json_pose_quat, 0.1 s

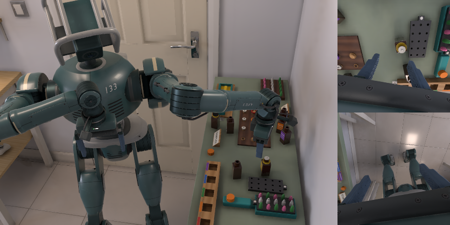R 288 20 242, 0 0 -100, 0 -100 0, 110. L 247 553 111, -1 1 -100, 83 -56 -1, 63. Base. Camera 1060 186 952, -79 5 -61, 12 99 -7
{"right": {"position": [0.288, 0.020, 0.242], "rotation": [0.000, 1.000, 0.000, 0.000], "gripper": 0.110}, "left": {"position": [0.247, 0.553, 0.111], "rotation": [0.005, -0.882, -0.470, 0.001], "gripper": 0.063}, "base": [0.000, 0.000, 0.000]}

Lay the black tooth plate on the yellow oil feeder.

{"left": {"position": [0.300, 0.554, 0.110], "rotation": [0.005, -0.845, -0.535, -0.003]}}
